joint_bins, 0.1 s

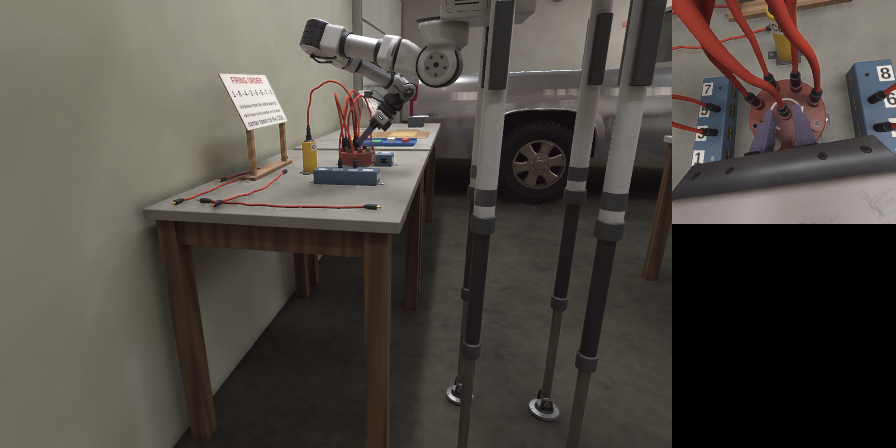R joints 7 106 108 133 -67 -101 -149, 511 -301 917, 66 9 -75, 15 -99 1, 24. Torso joints 664. Base. Camera 195 1185 1102, 26 -92 -31, -97 -26 -3

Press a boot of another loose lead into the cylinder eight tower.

124 128 119 133 120 127 129 102 128 128 128 128
